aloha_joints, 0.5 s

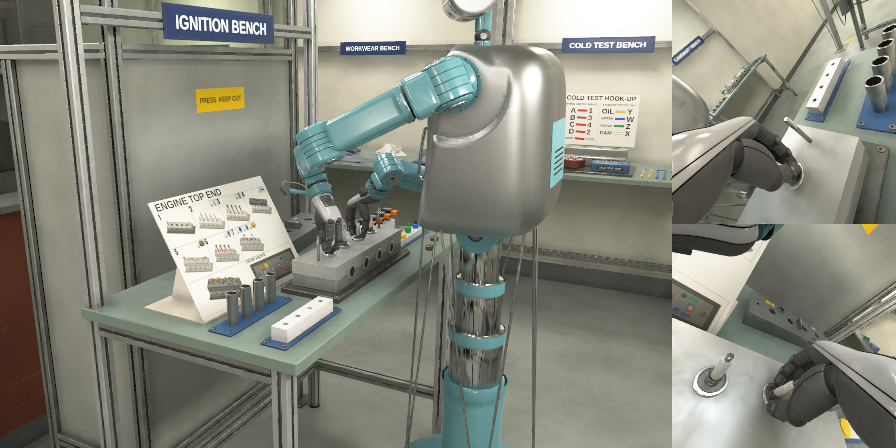R joints 18 3 -60 103 -23 -103 78, 363 -24 107, 0 0 -100, 90 -43 1, 22, tips 14 29 124, 24 65 125, 7 66 125. L joints 66 17 -93 73 87 -105 -148, 366 151 108, 0 0 -100, 88 -47 -1, 0, tips 22 -43 123, 23 -53 124, 6 -57 125. Torso joints 451. Base. Camera -393 1513 572, 46 -85 -25, -88 -48 0
[1.144, 0.299, -1.628, 1.279, 1.523, -1.826, -2.588, 0.00, 0.022, -0.043, 0.123, 0.023, -0.053, 0.124, 0.006, -0.057, 0.125, 0.317, 0.055, -1.039, 1.792, -0.393, -1.802, 1.365, 0.23, 0.014, 0.029, 0.124, 0.024, 0.065, 0.125, 0.007, 0.066, 0.125, 0.451, 0.000, 0.000, 0.000]

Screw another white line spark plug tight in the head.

[1.143, 0.296, -1.628, 1.277, 1.523, -1.823, -2.588, 0.00, 0.018, -0.057, 0.117, 0.021, -0.044, 0.121, 0.005, -0.050, 0.121, 0.491, 0.438, -1.137, 1.966, 0.189, -1.234, 0.714, 0.23, 0.014, 0.028, 0.124, 0.024, 0.065, 0.125, 0.007, 0.065, 0.125, 0.450, 0.000, 0.000, 0.000]
